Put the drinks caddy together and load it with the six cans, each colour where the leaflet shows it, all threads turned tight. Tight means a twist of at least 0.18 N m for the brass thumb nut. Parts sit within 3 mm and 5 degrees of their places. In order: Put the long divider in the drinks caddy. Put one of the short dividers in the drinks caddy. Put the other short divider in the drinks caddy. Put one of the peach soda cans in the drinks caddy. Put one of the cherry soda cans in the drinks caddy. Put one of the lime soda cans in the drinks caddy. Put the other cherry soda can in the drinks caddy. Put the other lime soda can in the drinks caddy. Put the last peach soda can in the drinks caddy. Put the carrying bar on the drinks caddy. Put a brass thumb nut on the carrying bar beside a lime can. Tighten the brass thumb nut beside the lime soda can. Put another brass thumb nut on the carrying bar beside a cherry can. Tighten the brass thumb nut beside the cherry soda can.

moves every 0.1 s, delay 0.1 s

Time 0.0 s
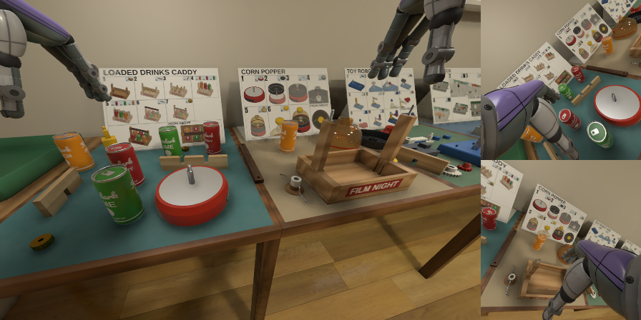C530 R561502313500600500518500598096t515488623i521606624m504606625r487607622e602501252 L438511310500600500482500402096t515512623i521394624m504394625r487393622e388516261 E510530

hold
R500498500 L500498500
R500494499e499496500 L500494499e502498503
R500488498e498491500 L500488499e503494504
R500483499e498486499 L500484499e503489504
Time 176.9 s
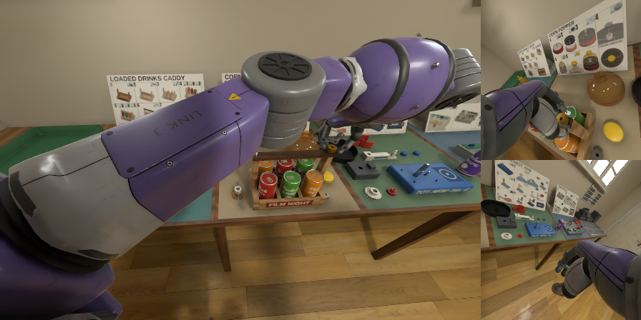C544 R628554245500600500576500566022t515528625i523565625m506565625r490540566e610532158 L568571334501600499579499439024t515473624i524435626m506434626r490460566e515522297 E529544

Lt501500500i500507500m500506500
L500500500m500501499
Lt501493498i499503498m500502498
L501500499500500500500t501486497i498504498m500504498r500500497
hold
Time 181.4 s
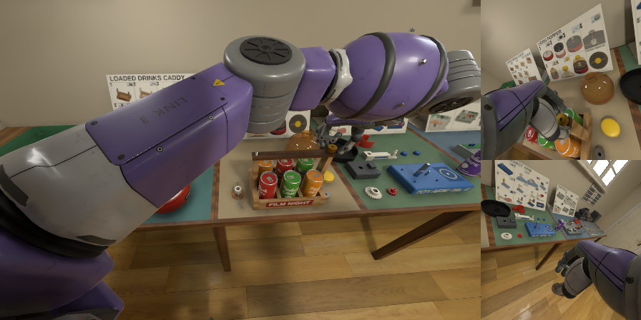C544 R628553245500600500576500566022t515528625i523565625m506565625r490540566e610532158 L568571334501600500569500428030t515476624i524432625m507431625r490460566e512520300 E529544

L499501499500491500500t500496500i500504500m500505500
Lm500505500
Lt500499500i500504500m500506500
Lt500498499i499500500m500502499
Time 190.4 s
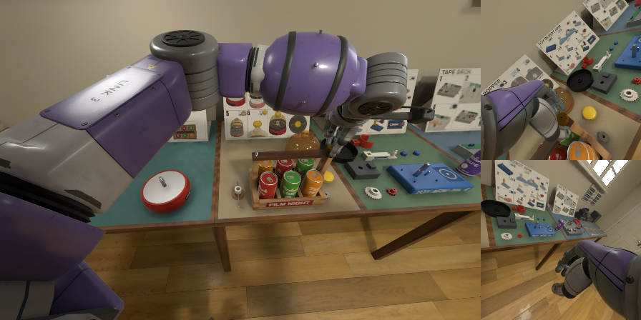C544 R628554245500600500576500566022t515528625i523565625m506565625r490540566e610532158 L568571334501600499476500403034t515477624i524429625m507429625r490460566e484519317 E529544

L500500500500449501500
L501499499500450501500
L500500499499450501500
L499501499499454501500t500496500i500505500m500504500
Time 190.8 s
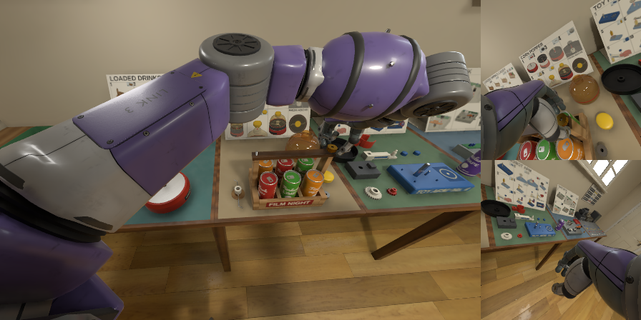C544 R628553245500600500576500566022t515528625i523565625m506565625r490540566e610532158 L568571334501600500547499412034t515477624i524429625m507429625r490460566e502519308 E529544

L499501498500462501500
L500500498500476501500t500496500i500505500m500504500
L500501499500489500500t500496500i500505500m500504500
Li500505500m500504500
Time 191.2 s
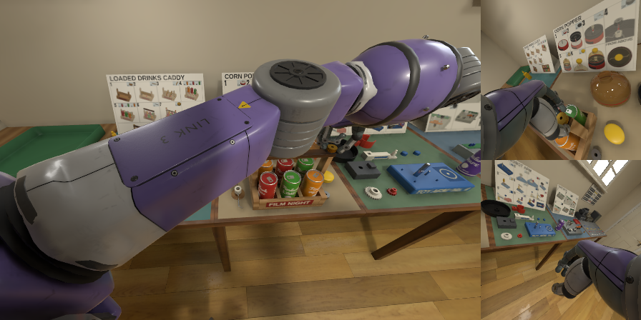C544 R628553245500600500576500566022t515528625i523565625m506565625r490540566e610532158 L568571334500600499582499443025t515473624i524434625m507433625r490460566e518524294 E529544

Lt500497500i500505500m500504500
Lt500501500i500505500m500504500
L500500499t500496499i499502499m500501499
L500500499500503500500t501490497i499503498m500503498r500500498
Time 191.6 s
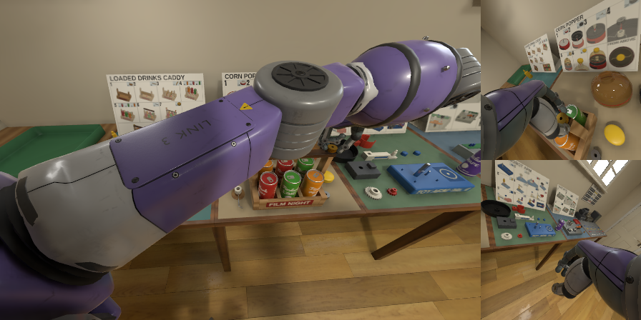C544 R628553245500600500576500566022t515528625i523565625m506565625r490540566e610532158 L568571334501600500582500443020t515473624i524439626m507436625r490460566e518524293 E529544

L501500499500514500500t501485496i499505498m499505498r500500497
L500500500500526500500i499507498
L500500500500538500500t500488497m500506498r500500497e464488532
Re499501501 L499500500500545500500i499507498m500507498r500500497
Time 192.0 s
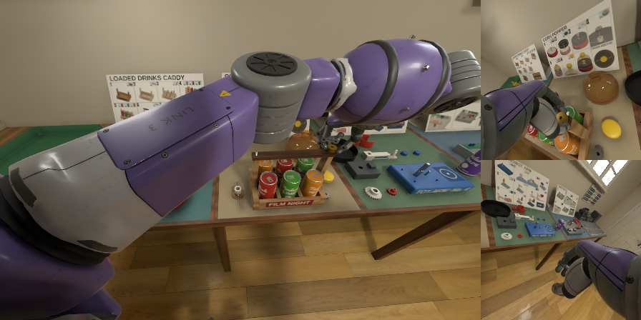C544 R628553245500600500576500566022t515528625i523565625m506565625r490540566e610532158 L568571334500600500565500424017t516470624i524438625m506436625r490460563e512523300 E529544

L499500500500550500500
L500500500499549500500r500499497e455495526
L500500500499550500500
L499500500500550500500e455499519
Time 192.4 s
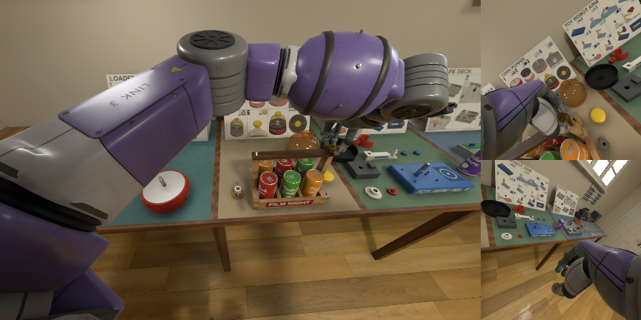C544 R628553244500600500576500566022t515528625i523565625m506565625r490540566e610532158 L568571334500600500499500400017t516470624i524439625m506437625r490459559e494518312 E529544

L499500500500551500500t499487496r500499498
L499500500499551500500
L499500500499550500500e467508509
Re500500500 L500500501499549499500t498488497m500506497r500499499
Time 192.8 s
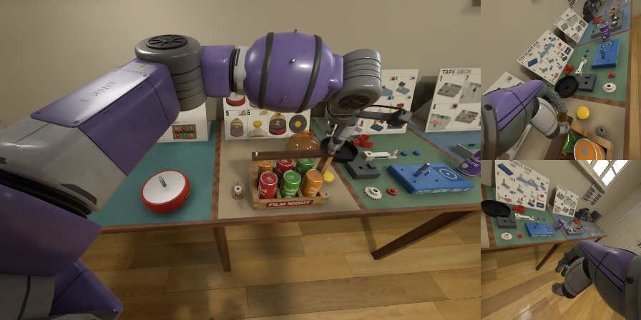C544 R628554245500600500576500566022t515528625i523565625m506565625r490540566e610532158 L568571333499600500432499427017t516470624i524439625m506437625r490458557e477520319 E529544

L500500501500548499500
L499500501500545499500
L500500502500546500500
L500500502499545500500t500489497i499505499
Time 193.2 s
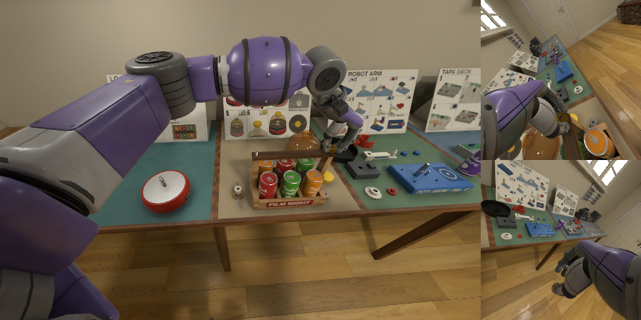C544 R628553245500600500576500566022t515528625i523565625m506565625r490540566e610532158 L567571333500600500401500487017t515469624i524439625m506436625r490457556e470526321 E529544

L500500501499541499500t500495499i499502499m500503499
L501500501499535499500t499500500i500500499m500499500
L501500501499522500500t499501500i500499500
L501500500500507500500t499501500i500499500m500498500
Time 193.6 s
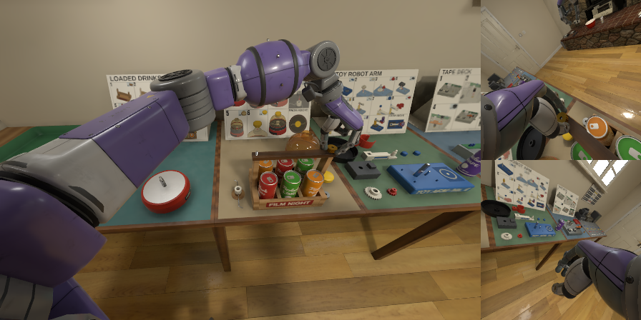C544 R628553245500600500576500566022t515528625i523565625m506565625r490540566e610532158 L568571333501600500409501541020t516471625i524438625m506436625r490457556e478532319 E529544

L501500500500492500500t499501499i500498500m500497500e493496502
L500500500500480500500t500503499i500496500m500496500
L500500500499469500500t500505500i500493500m500495500r500502504
L500500500500461500500r500503506
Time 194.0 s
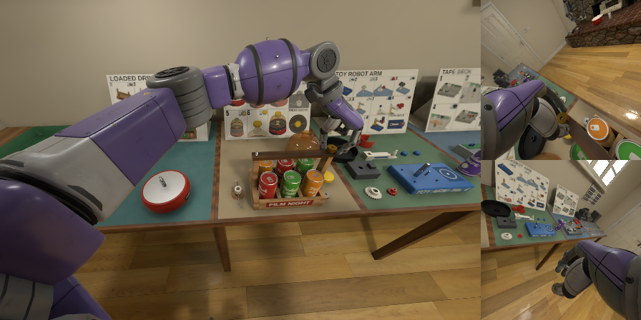C544 R628553245500600500576500566022t515528625i523565625m506565625r490540566e610532158 L568571333500600500403500525026t515474624i524435625m506432625r490457556e477531320 E529544

L500500500500457500500r500503507e483478502
L501499500499455500500t500501500r500501506
L501499500499454499500
L501501499500452500500
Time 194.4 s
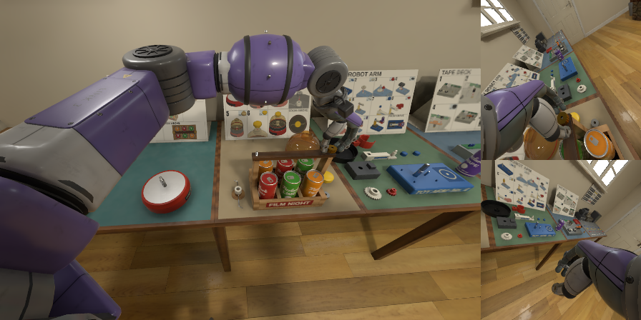C544 R628554245500600500576500566022t515528625i523565625m506565625r490540566e610532158 L568571334500600500407500463033t515477624i524430625m506429625r490460565e470523321 E529544

L501500500500450500500
L501499500500449500500e532489491
L501499500500449500500i499499500
L501500501500449500500e542493483
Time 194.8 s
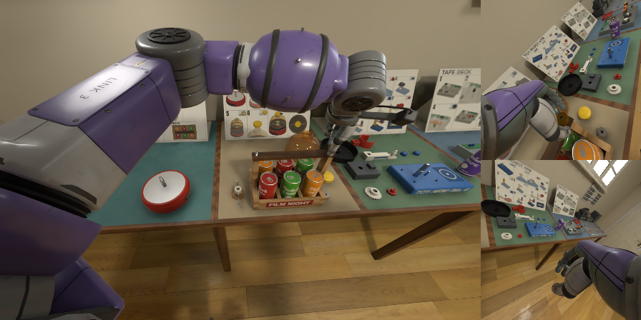C544 R628554245500600500576500566022t515528625i523565625m506565625r490540566e610532158 L568571334501600499453500412033t515477624i524430625m506429625r490460566e478518318 E529544

L500500500500449500500
L500500500500450501500
L500500499499449501500
L500501499499450501500e547510470
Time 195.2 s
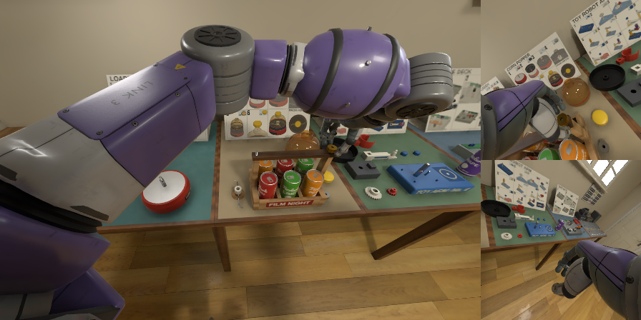C544 R628553245500600500576500566022t515528625i523565625m506565625r490540566e610532158 L568571334501600500526500403033t515477624i523429625m506429625r490460566e496517311 E529544

L500501499499453501500t500496500i500504500m500504500
L500500498500461501500
L499501498500472501500t500496500i500504500m500504500
L499501499500485501500t500496500i500504500m500504500
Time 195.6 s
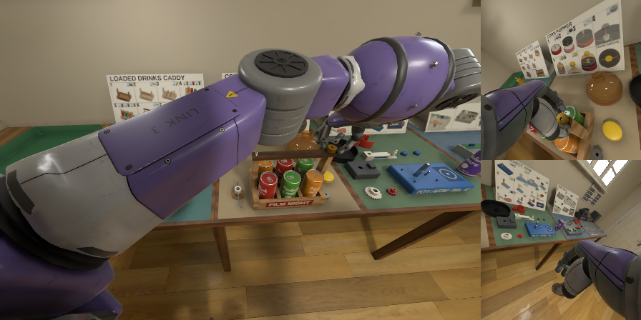C544 R628553245500600500576500566022t515528625i523565625m506565625r490540566e610532158 L568571334501600500577499437027t515474624i523432625m506432625r490460566e514522298 E529544

Li500504500m500504500
Lt500496500i500504500m500504500
L500500500t500501500i500504500m500505500
Li500505500m501500500
Lt500497499i500501499m500501499
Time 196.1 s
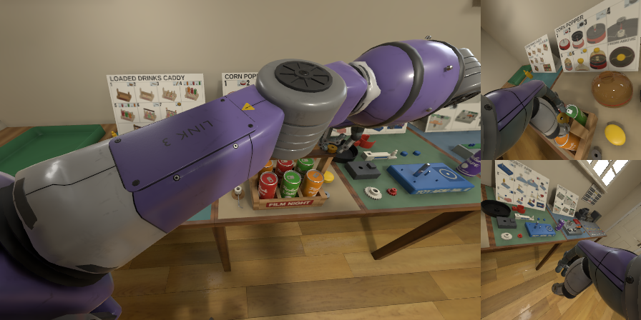C544 R628553245500600500576500566022t515528625i523565625m506565625r490540566e610532158 L568571334500600500582500443021t515473624i524438626m506437626r490460566e519523293 E529544

Lt500490498i500502499m500503498r500500499
L500500500t501488497i499504498m500505498r500500497
Lt500490498
Lr500500497
Lr500500497
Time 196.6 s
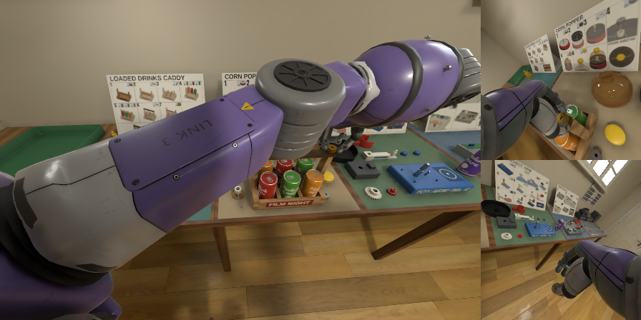C544 R628553245500600500576500566022t515528625i523565625m506565625r490540566e610532158 L568571334500600500582500443018t515471624i523438625m507437625r490460563e519523293 E529544

L500499500500501500500
L500499500500510500500r500499497
L500500500500522500500
L500500501500535499500r500499497e464485533
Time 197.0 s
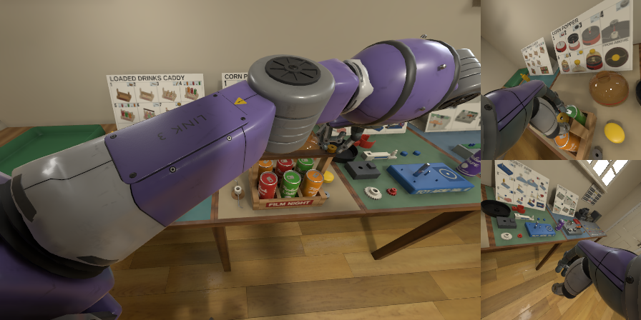C544 R628554245500600500576500566022t515528625i523565625m506565625r490540566e610532158 L568571334500600500576500435018t515470624i523438625m507437625r490459559e516523295 E529544

L500499500500544499500
L500500500500548500500t501489497i500505499m499506498r500499498
L500500500500550500500t501487496i499506498
L500500500499550500500t501486496m500507497r500499499e455495523
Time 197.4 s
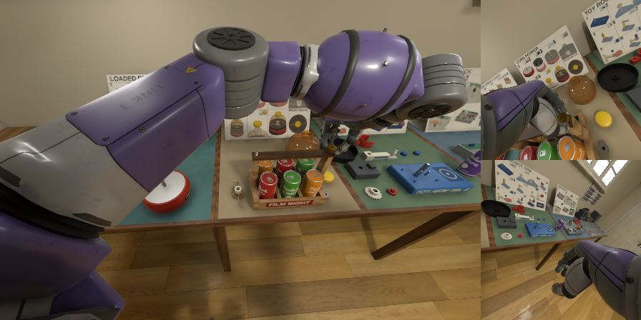C544 R628553245500600500576500566022t515528625i523565625m506565625r490540566e610532158 L568571334500600500522500402018t515470624i524438625m506437625r490458557e500518309 E529544

L500500500499550500500r500499499
L500500500500549500500t500487496e459502516
L500500500500550500500
L500500500499550500500
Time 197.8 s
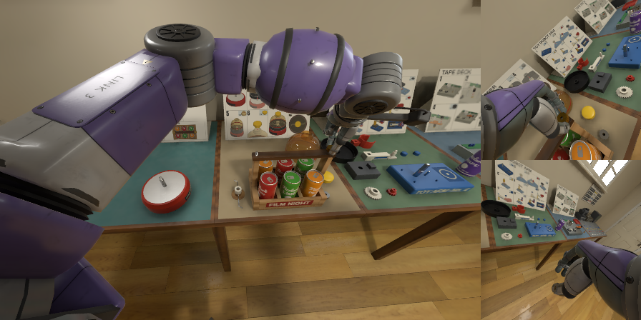C544 R628554245500600500576500566022t515528625i523565625m506565625r490540566e610532158 L568571334500600500451500413017t516470624i523438625m507437625r490457556e482517317 E529544

L500500500499550499500e472511508
L500500500500549499500
L500499500500547499500
L500500501499545500500
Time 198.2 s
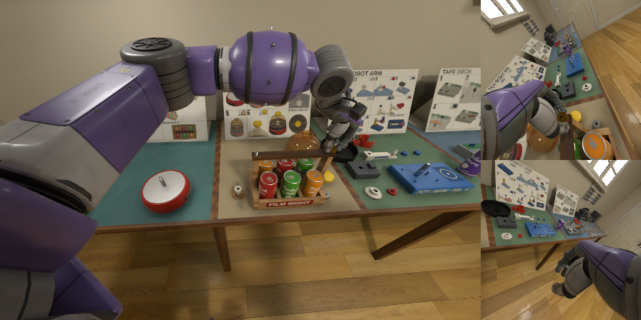C544 R628553245500600500576500566022t515528625i523565625m506565625r490540566e610532158 L568571333499600501406500467017t516470624i523437625m507437625r490457555e471521320 E529544

L500500501499545500500
L500500500500542499500t500493498i500504499m500504499
L500500500500537499500t500499500i500501500m500501500
L500499500500527500500t500501500i500499500m500499500
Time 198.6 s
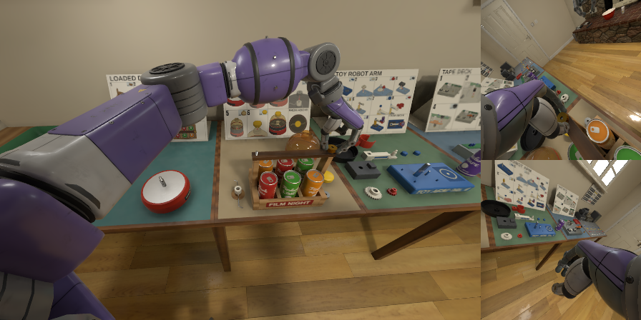C544 R628553245500600500576500566022t515528625i523565625m506565625r490540566e610532158 L567571333500600500404500528018t516470624i524438625m507437625r490457555e475529320 E529544

L500500500t500501500i500498500m500498500
L500500500500497500500t500501500i500497500m500497500e497496501
L500500500500483500500t500502500i500497500m500497500
L500500500501472500500t499505500i500495500m500495500r500501503
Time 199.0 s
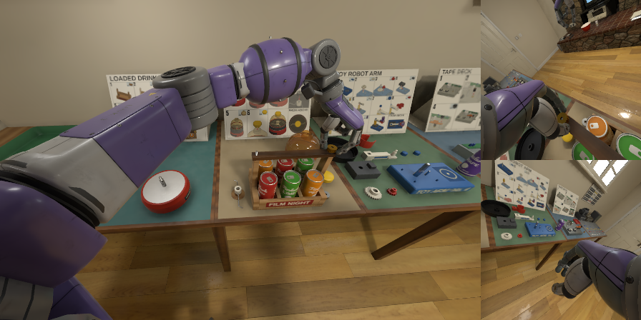C544 R628553245500600500576500566022t515528625i523565625m506565625r490540566e610532158 L568570334500600499408501538023t516473624i524435625m507434625r490457555e480531319 E529544

L500500500500463500500r500502506
L500499500500457500500i500497500m500497500r500503507
L500500500500455500500t500501500i500498500r500501506
L500500500500455499500r500500504
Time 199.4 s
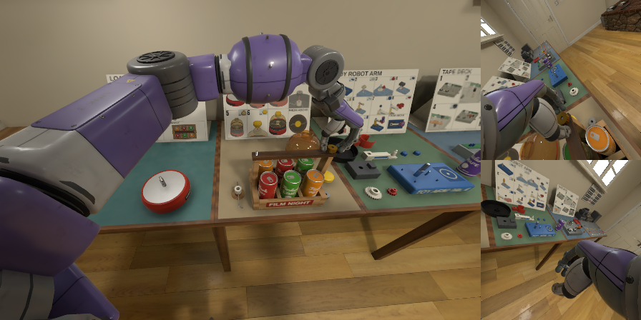C544 R628553245500600500576500566022t515528625i523565625m506565625r490540566e610532158 L568571334499600500401499484032t515477624i524430625m507430625r490460562e471525321 E529544

L501500500500453499500r500500503e511489497
L501500500500451500500
L501500500500449500500
L501500500500449500500
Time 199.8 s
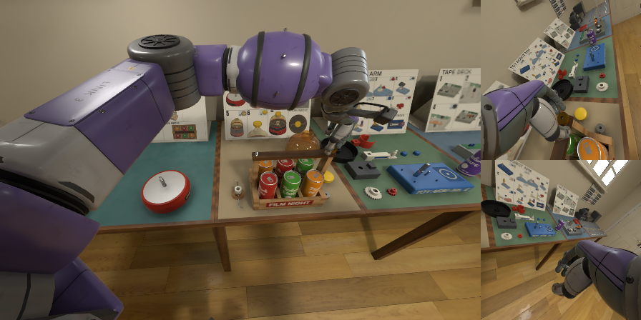C544 R628553245500600500576500566022t515528625i523565625m506565625r490540566e610532158 L568571334500600500434500425033t515477624i524429625m507429625r490460566e474520320 E529544

L501500500500448500500e542492486
L501500500500450500500
L500499500500450501500e546496478
L500500500499449501500
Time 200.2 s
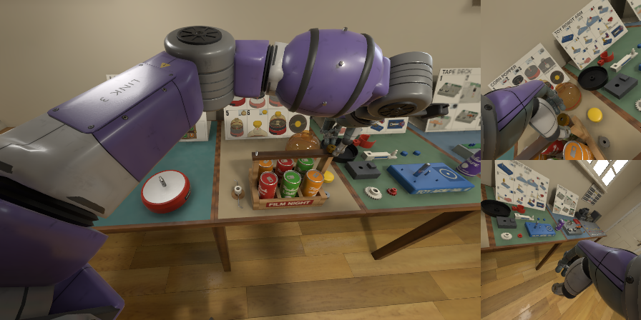C544 R628553245500600500576500566022t515528625i523565625m506565625r490540566e610532158 L568571334501600500502500400033t515477624i524429625m507429625r490460566e490518314 E529544

L500500500500449501500
L500502498500451501500t500497500i500502500m500503500
L500501498499458501500t500495500i500504500m500505500
L499501498499468500500t500495500m500505500
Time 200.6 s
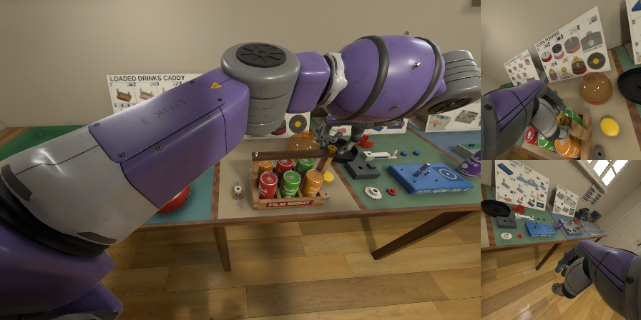C544 R628554245500600500576500566022t515528625i523565625m506565625r490540566e610532158 L568571334501600500567500426030t515476624i524430625m507431625r490460566e509521303 E529544

L499500499500482500500t500496500i500504500m500505500
Lt500496500i500504500m500505500
Lt500498500i500504500m500505500
Lt500501500i500504501m499500500
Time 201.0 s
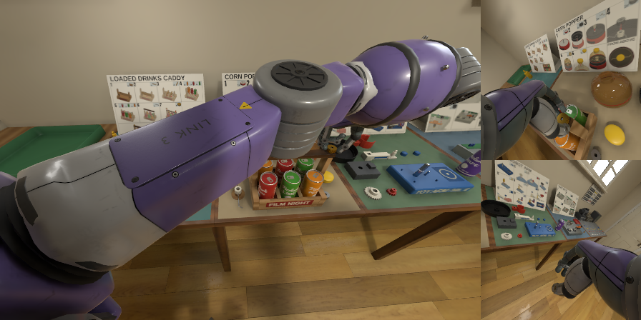C544 R628554245500600500576500566022t515528625i523565625m506565625r490540566e610532158 L568571334501600500582499443021t515472625i524436625m507436626r490460566e518524294 E529544

L500500500500502500500i500504500
L500501500500512500500i500505500m500499499
L500501500500524500500t500496499i500502499m500503499
L500500500500537500500t500492498i499504498m500505498r500500499e465488532
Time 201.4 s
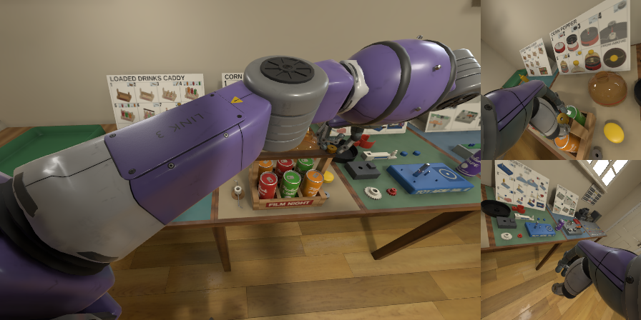C544 R628554245500600500576500566022t515528625i523565625m506565625r490540566e610532158 L568571334500600500575500434021t515473625i524439626m506436625r490460566e516523296 E529544

L500500499500546500500t501487497i499505498m500506498r500500497
L500500499499549500500t501485496i499507498m500507498
L500500499499550500500r500500497
L500499500500550500500r500500497e456494523
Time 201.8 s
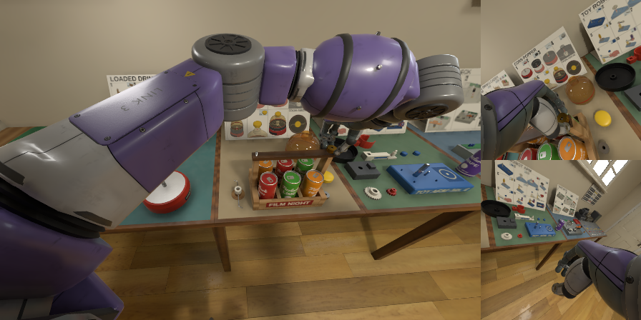C544 R628554245500600500576500566022t515528625i523565625m506565625r490540566e610532158 L568571334500600500518500402017t516471624i524439625m506438625r490460563e499519309 E529544

L500500500500549500500t499486496m500507497
L500500499499549500500r500500497
L499500500499551500500e459507514
L499500500499551499500t499487496r500499497
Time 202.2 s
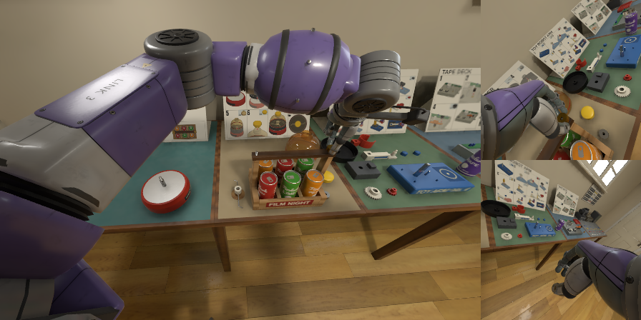C544 R628553245500600500576500566022t515528625i523565625m506565625r490540566e610532158 L568571333499600500448500415017t516470624i524439625m506438625r490460559e481518317 E529544

L499500500499549499500
L499500500500548499500e483514505
L499500501500546500500r500499499
L500500501500546500500
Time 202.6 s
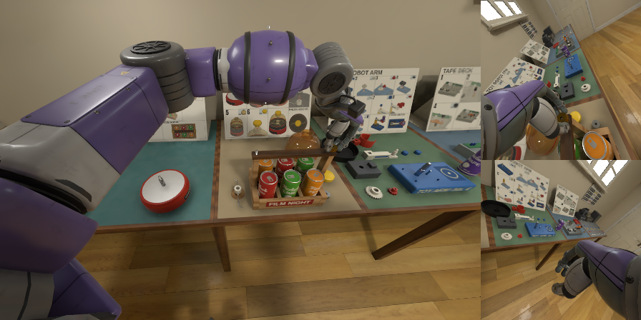C544 R628552244500600500576500566022t515528625i523565625m506565625r490540566e610532158 L567570333500600500405500469017t515470624i524439626m506437625r490459557e470522321 E529544

L500500501499546500500t500489497r500499499
L500500501499542500500t500494499i499504499m500504499
L500500501499536500500t500499500i500499500m500499500r500501501e526506493
L500500500499523500500t500501500r500501501
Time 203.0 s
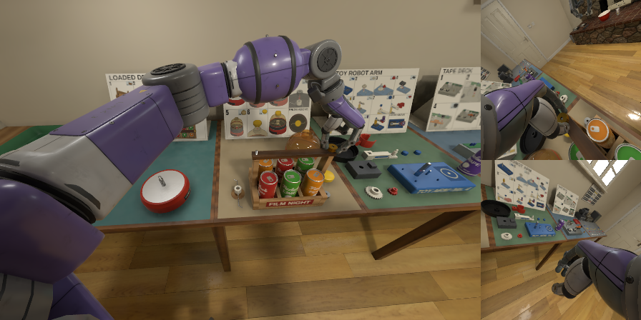C544 R628552244500600500576500566022t515528625i523565625m506565625r490540566e610532158 L567570333500600500405500531018t516471624i524439626m506437625r490458556e475530320 E529544

L500501500500509500500i500498500m500498500
L500501500500494500500t499502500i500498500m500498500
L500500501500481500500t499503500i500497500m500496500
L500500500500470500500t499506500i500492500m500494500r500501504
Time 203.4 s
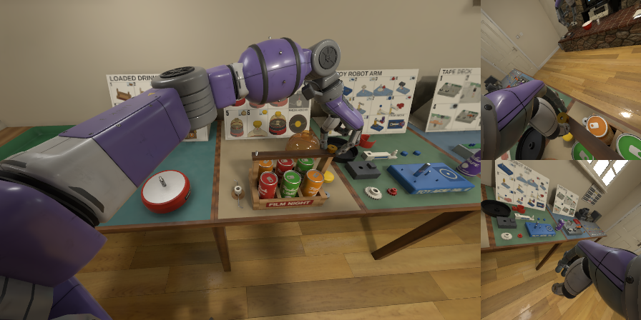C544 R628553245500600500576500566022t515528625i523565625m506565625r490540566e610532158 L568571334500600500407500537023t516473624i525436626m506434626r490459557e479531319 E529544

L500500500500461500500t500504500i499494500r500501506
L500500500500456500500r500501506
L501500499500455499500r500500505e491478500
L501500499500454499500
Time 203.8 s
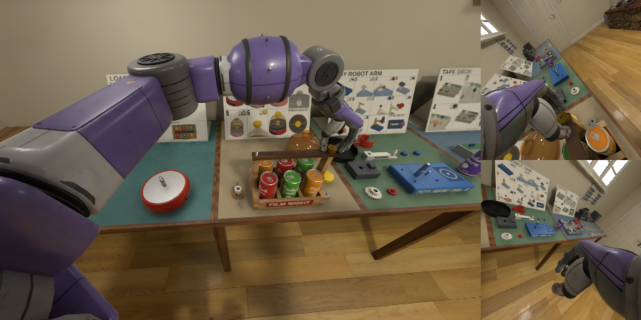C544 R628553245500600500576500566022t515528625i523565625m506565625r490540566e610532158 L567571334499600500402499480033t515477624i524430626m506429626r490460563e471526321 E529544

L501499499499453499500
L501499500499450500500r500500501e523485494
L501500501500449500500
L501500501500450500500e536491488
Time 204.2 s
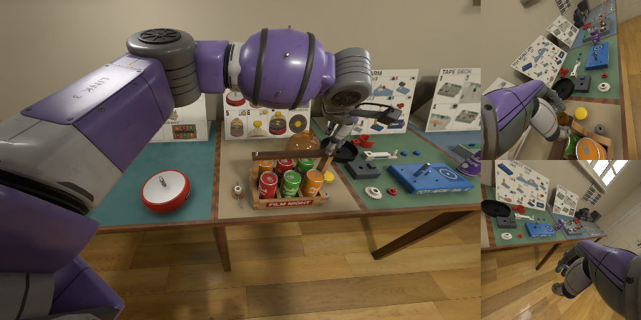C544 R628553245500600500576500566022t515528625i523565625m506565625r490540566e610532158 L568571334500600499437500422033t515477624i524430626m506429626r490460566e475518319 E529544

L500500500500449500500
L500499500500450501500
L500500500500450501500e546503479
L500500500500449501500
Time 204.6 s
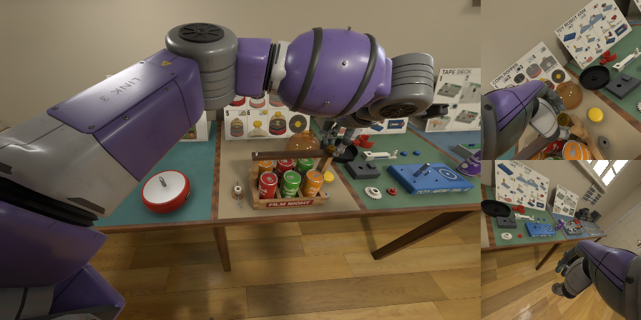C544 R628553245500600500576500566022t515528625i523565625m506565625r490540566e610532158 L568571334501600500505500400033t515477624i524430626m506429626r490460566e491517314 E529544

L500501499500449501500
L500501498499451501500t500496500i500505500m500505500
L500501498499459501500t500495500i500506500m500506500
L499501498499470501500t500495500i500506500m500506500
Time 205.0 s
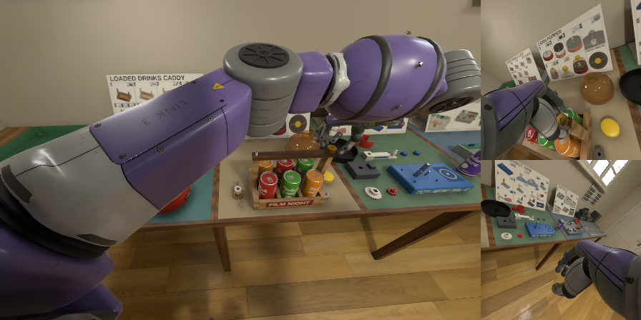C544 R628554245500600500576500566022t515528625i523565625m506565625r490540566e610532158 L568571334501600500569499428029t515475624i524432626m506431626r490460566e510521302 E529544

L499501499500485500500t500496500i500507500m500506500
Lt500496500i500506500m500506500
L500500500t499500500i500502500m500501500
Lt500494498i499503498m500502498r500500499
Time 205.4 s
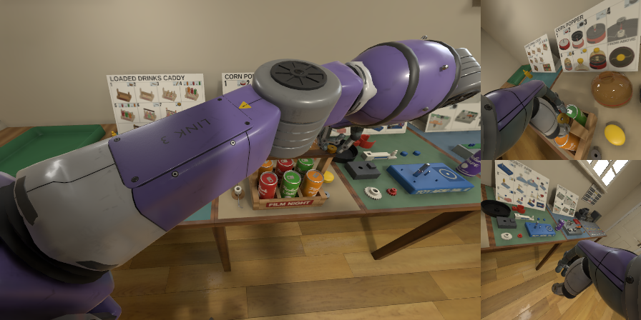C544 R628553245500600500576500566022t515528625i523565625m506565625r490540566e610532158 L568571334501600500582499443020t515473625i524438626m506437626r490460566e518524294 E529544

Lt501488497i499505498m500504498r500500497
L500501500500504500500t501485496i499507498m499507497
L500500500500514500500i499507498r500500497e484492517
L500500500500527500500t501486496i499508497m500508497r500500497
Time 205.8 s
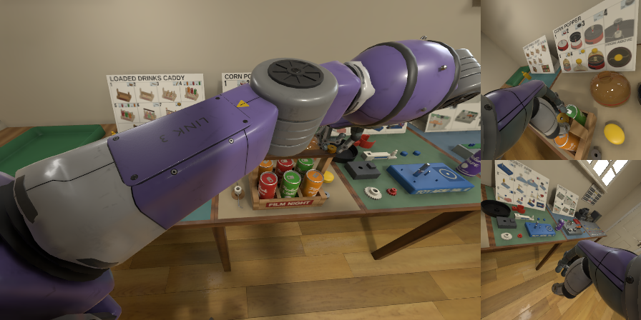C544 R628554245500600500576500566022t515528625i523565625m506565625r490540566e610532158 L568571334501600500579500439018t516470624i524439626m506437625r490460563e517523295 E529544

L500500500500539500500m500508497
L500500500500546500500t500486496i499507498r500500497e458486532
L500500500500549500500r500499497
L499500500499549500500
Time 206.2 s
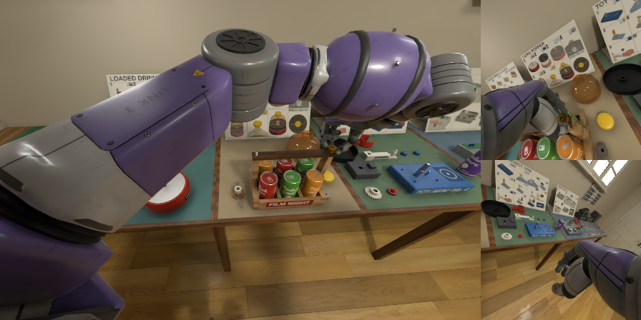C544 R628553245500600500576500566022t515528625i523565625m506565625r490540566e610532158 L568571334500600500532500405017t516470624i524440625m506438625r490460560e503518307 E529544

L499500500499550500500e454495522
L500500500500549500500t499486496r500499498
L500500500500549500500
L500500500499551500500e461508514
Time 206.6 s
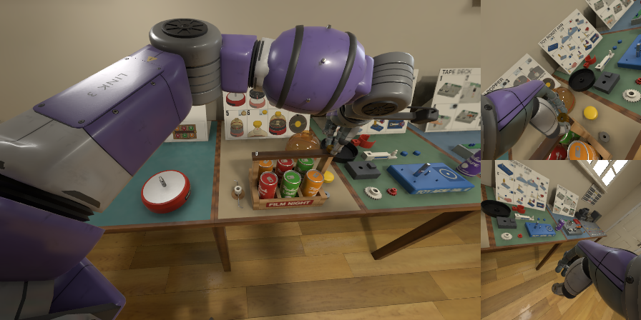C544 R628553245500600500576500566022t515528625i523565625m506565625r490540566e610532158 L568571334500600500462500408017t517470624i524439626m506438625r490458557e485516316 E529544

L499500500499551500500t498486496m500506498r500499499
L500500499500549499500
L500500499500547499500t496487496i498510497
L500500500500498500500
